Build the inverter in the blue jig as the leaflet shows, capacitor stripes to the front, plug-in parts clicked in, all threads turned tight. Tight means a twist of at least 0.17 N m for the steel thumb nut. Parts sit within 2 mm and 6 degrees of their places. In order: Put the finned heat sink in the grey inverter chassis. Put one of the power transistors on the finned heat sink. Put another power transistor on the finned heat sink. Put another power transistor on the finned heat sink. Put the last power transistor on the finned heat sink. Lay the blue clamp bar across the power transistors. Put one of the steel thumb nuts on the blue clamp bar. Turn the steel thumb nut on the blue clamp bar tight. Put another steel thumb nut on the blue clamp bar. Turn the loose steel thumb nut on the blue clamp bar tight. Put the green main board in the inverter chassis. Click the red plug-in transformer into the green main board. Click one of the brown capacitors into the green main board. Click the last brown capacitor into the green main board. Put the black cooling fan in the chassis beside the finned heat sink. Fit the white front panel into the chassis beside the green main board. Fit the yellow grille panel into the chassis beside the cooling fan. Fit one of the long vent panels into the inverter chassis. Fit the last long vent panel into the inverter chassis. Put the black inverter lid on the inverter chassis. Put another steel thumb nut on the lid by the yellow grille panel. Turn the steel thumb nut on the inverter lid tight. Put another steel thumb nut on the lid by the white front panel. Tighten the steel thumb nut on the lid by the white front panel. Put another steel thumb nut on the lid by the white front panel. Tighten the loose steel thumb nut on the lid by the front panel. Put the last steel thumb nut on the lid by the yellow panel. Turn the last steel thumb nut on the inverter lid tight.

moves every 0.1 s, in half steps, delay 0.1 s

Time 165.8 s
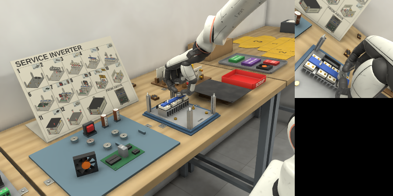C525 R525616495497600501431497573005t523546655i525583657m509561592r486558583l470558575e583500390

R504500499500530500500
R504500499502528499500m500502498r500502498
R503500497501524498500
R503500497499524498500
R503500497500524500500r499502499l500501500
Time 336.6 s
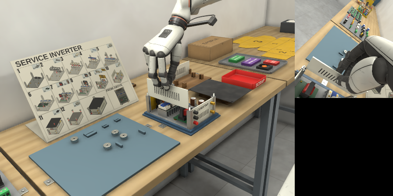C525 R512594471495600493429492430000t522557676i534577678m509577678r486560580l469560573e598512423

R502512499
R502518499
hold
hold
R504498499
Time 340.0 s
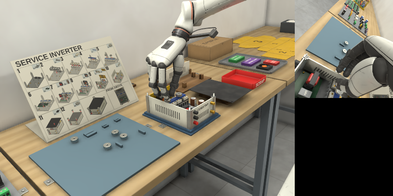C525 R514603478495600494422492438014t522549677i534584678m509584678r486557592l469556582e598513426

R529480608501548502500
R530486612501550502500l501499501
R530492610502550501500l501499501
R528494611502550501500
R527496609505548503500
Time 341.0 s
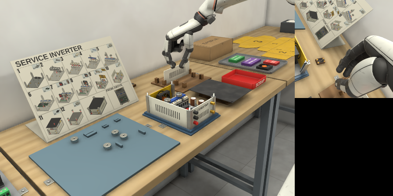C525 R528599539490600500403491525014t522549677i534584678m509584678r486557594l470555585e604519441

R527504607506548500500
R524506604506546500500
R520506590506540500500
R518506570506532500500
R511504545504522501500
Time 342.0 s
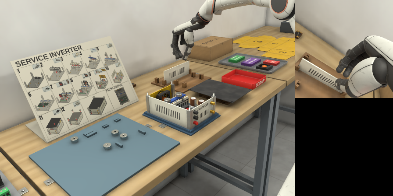C525 R537602575492599507431489572014t522549677i534584678m509584678r486557594l470555585e602530453

hold
R482518495t500499500i500501500m500501500
R466536491
R466546489
R481540493
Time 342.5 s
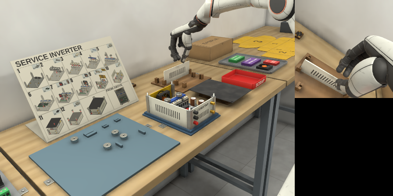C525 R533606575492599507431489571015t521548677i534585678m509585678r486557594l470555585e600531453

R493530496
R497516497
R501506498
hold
R501498498
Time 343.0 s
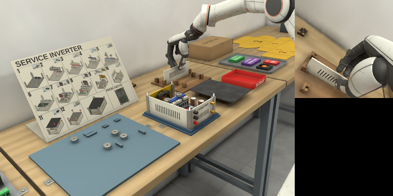C525 R531614574492599508431489571016t521548677i534585678m509585678r486557594l470555585e599532454

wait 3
R499496498
hold
R499496496
hold
hold
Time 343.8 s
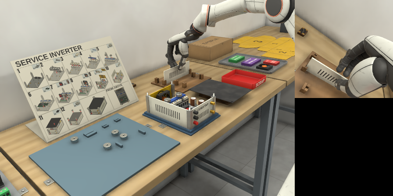C525 R530613574492599508431489571016t521548677i534585678m509585678r486557594l470555585e599532454

hold
Rt500505500i499495500m500495500
hold
Rt500505500i500495500m500495500
Rt500505500i500495500m500495500
Rt500504500i500495500m500495500
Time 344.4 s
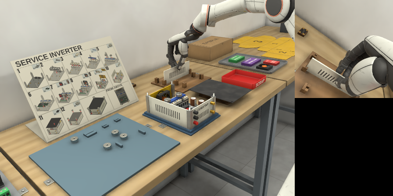C525 R530613574492599508431489571005t522553677i534580678m509580678r486557594l470555585e599532454

Rt500504500i500494500m500495500
R501486498t500502499i500499499m500499499
R501462498t501508497i499497498m500497498r500501497l500501498
R501442498t501514495i498495498m500495497r500500496l501500496
R501436498500498500500t501515495i498494498m499493497r500500496l501501496
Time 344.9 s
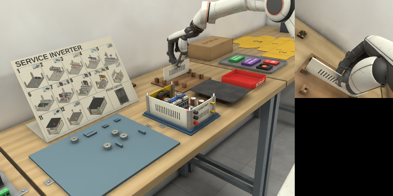C525 R530608574492599508431489571000t522556676i534577678m509577678r486557593l470556583e599531453

R502444479500486500500i499493497r500500496l501501496
R507454444500468500500t501514495i499493497m499493497r500500496l501501496
R510462412500450500500r500500496
R511466393500438500500r500501496l500501497
R510470383498432501500r500501496l500501497
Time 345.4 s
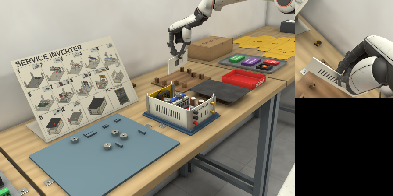C525 R532596560490599506414488549000t521557676i534576678m509576678r486557586l470557577e603525448

R511472378496430499500
R512474376496428499500r499501496l500501497
R512476374496424499500
R512478374493424498500
R511480372493424498500r500502498l500501499
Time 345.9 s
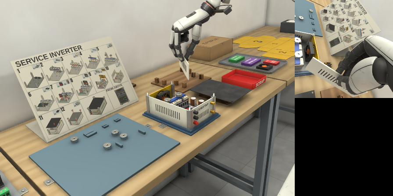C525 R534589527488599501402488484000t521557676i534576678m509576678r486558581l469559573e607518440

R510484376493428498500
R509490385493434496500
R506502405494444495500r499502499
R503520439495464497500
R504530470493482498500
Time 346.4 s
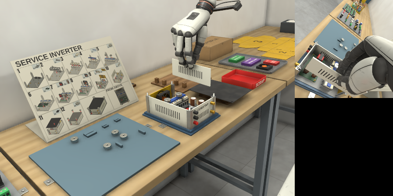C525 R537587497491599494427489432000t521557676i534576678m509576678r486561579l469560572e605515434

R503528489
R501520496
R501508498
hold
hold
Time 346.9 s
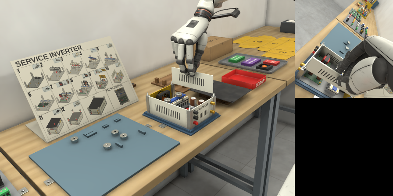C525 R537592495492599491430488429000t521557676i534576678m509576678r485561579l469560572e603516435

hold
R501498498502502499500
R503500497504504501500
R503504497504504501500
R502510499
R500516500
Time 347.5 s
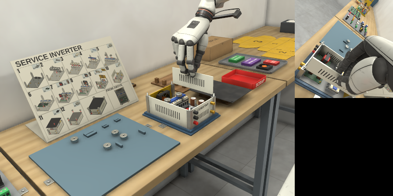C525 R537593495492599493429490431000t521557676i534576678m509576678r485561579l469560572e604515433

R501518498
R503510497
R501502498
hold
hold
R502508499
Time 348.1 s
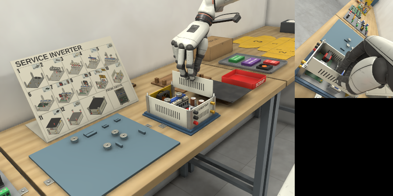C525 R537596495492599493429490431000t521557676i534576678m509576678r485561579l469560572e604515434

R502522499
R501536498
R501544498
R501544498
R501538498
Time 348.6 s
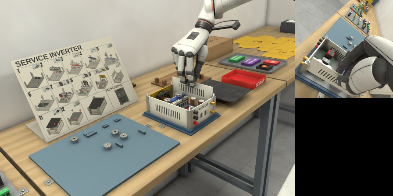C525 R537604495492599493429490431000t521557676i534576678m509576678r485561579l469560572e603516435

R502528499
R502516499
R501506498
hold
hold
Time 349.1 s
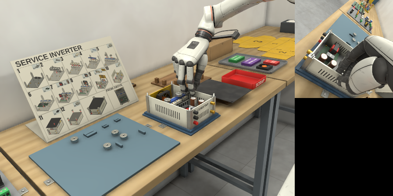C525 R537611495492599493429489431000t521557676i534576678m509576678r485561579l469560572e602517437

Rt501511496i499495498m500495497
Rt500504499i500498499m500498499
Rt500499500i500501500m500501500
Rt500499500m500501500
Rt500498500i500502500m500502500
Rt500498500i500503500m500503500
Rt500495500i500506500m500506500r500499502l500499502
Rt500495500l500500504
Rm500504500r500497508l500498505
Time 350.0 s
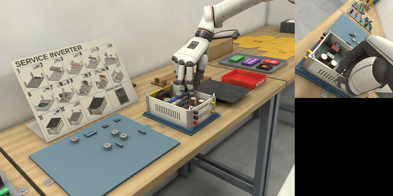C525 R537611495492599493429490431006t521553676i534580678m509580678r485561580l469560573e602517437

Rr500498505l502497508
R504494499i500501500r501496506l501498505
R506474500500510500500r500499507l501500504
R509456504502524499500l500500502
R519458507502544499500r500501505l501500502
